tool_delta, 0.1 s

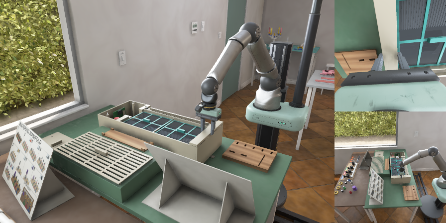R 182 557 1043, 0 100 0, -81 0 58, 40. Base. Camera 688, -1 40 92, 100 2 0

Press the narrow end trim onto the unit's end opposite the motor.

R500500510500500500490 B500500500
